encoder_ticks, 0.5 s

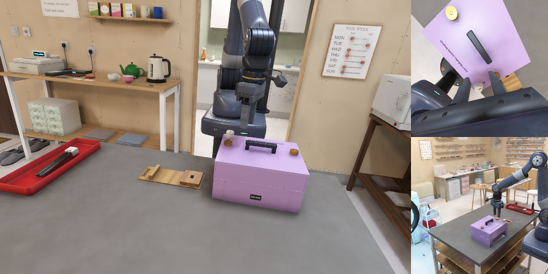R joints -14 21 101 0 58 -57, 420 91 1066, 0 -1 -100, 95 -32 0, 43. Torso joints 591. Base. Camera 1094 84 1290, -91 -16 -39, -20 98 6
1886,2291,3200,2044,2703,1398,43,591,0,0,2048

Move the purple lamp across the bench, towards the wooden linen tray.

1832,2355,3095,2048,2745,1249,43,591,0,0,2048
